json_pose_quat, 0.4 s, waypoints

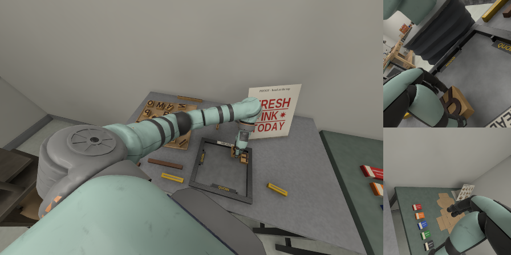R 399 -305 1459, 0 0 -100, 77 -64 0, 81, tips 13 -10 103, 18 89 104, 3 90 105. L 413 48 939, -1 0 -100, 92 39 -1, 30, tips 13 -10 105, 12 -67 106, 5 -38 53. Base. Head 35 50. Camera 74 43 1472, 49 37 -79, 58 -81 -2
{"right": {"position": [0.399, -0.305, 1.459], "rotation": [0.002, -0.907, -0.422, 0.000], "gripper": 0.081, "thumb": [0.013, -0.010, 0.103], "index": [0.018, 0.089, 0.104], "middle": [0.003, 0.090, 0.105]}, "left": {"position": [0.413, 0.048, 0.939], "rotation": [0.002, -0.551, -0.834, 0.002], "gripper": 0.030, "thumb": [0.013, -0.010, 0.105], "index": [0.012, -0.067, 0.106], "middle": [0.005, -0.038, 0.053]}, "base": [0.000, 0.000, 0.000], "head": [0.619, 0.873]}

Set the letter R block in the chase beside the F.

{"right": {"position": [0.399, -0.306, 1.459]}, "left": {"position": [0.413, 0.040, 0.938], "rotation": [0.000, -0.578, -0.816, 0.003], "gripper": 0.014, "thumb": [0.013, -0.028, 0.102], "index": [0.014, -0.050, 0.103], "middle": [0.005, -0.037, 0.054]}, "head": [0.618, 0.872]}
